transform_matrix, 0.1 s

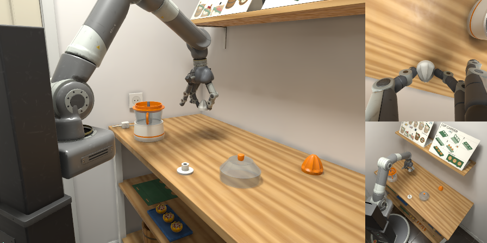R 670 -131 180, 15 -4 -99, 21 98 0, 39, tips 0 -33 176, 30 104 173, 0 29 178, -30 95 176. Camera -436 -673 434, 83 49 -26, 51 -86 1
matrix: -0.967 0.210 0.147 0.670 0.207 0.978 -0.037 -0.131 -0.152 -0.005 -0.988 0.180; gripper: 0.039; thumb: 0.000 -0.033 0.176; index: 0.030 0.104 0.173; middle: 0.000 0.029 0.178; ring: -0.030 0.095 0.176

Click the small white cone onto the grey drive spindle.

matrix: -0.977 0.167 0.136 0.654 0.164 0.986 -0.030 -0.084 -0.139 -0.007 -0.990 0.200; gripper: 0.024; thumb: 0.000 -0.019 0.172; index: 0.030 0.109 0.169; middle: 0.000 0.008 0.171
